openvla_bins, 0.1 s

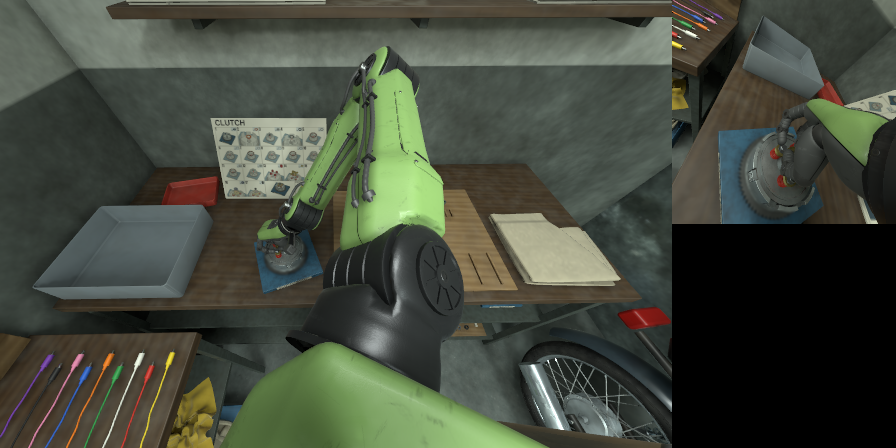R -174 79 667, 0 62 78, -95 -25 20, 0, tips 10 37 106, 26 53 108, 7 45 68, -10 41 61. Base. Head -66 52. Camera 670, 0 -61 -79

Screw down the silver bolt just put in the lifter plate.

128 128 128 128 128 128 1 129 127 129 127 129 128 128 128 128 128 128 129 128 128 128 128 128
